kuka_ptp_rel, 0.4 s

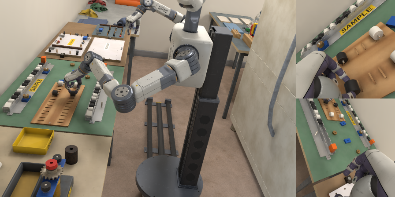R joints 102 107 -80 117 114 -79 -27, 355 -440 225, 0 0 -100, 77 64 0, 25, tips 15 19 124, 15 75 125, 6 43 74, -10 40 66, -21 39 59. L joints 62 30 -66 97 35 -82 59, 624 107 40, 0 0 -100, -100 -1 0, 10, tips 15 -27 124, 15 -61 126, 7 -44 69, -10 -40 61, -21 -40 55. Torso joints 672. Base. Camera 301 1512 813, -5 -88 -48, -99 -1 12

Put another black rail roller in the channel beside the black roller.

R: PTP_REL {A1 -0.03, A2 -0.03, A3 -0.05, A4 0.01, A5 -0.04, A6 0.06, A7 0.01}
L: PTP_REL {A1 2.24, A2 -7.49, A3 -2.06, A4 3.23, A5 -1.71, A6 -8.48, A7 6.91}
L: GRIP(0.0)
L: SET_middle({middle_x 0.0, middle_y -0.1, middle_z -2.0})
L: SET_ring({ring_x 0.1, ring_y -1.0, ring_z -1.4})
L: SET_little({little_x -0.1, little_y -0.6, little_z -1.2})
